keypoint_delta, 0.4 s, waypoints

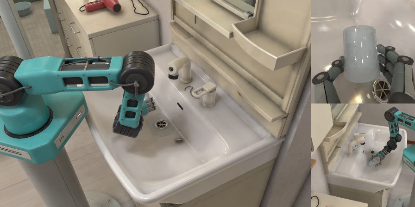R -102 871 951, 24 52 82, 94 -34 -7, 52, tips 0 -36 122, 19 28 123, 0 30 123, -19 29 123. Camera 1590, -4 67 74, 100 6 0

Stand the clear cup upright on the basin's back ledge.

R510480487529514481480490510t500514498i500492499m500491499r500492499
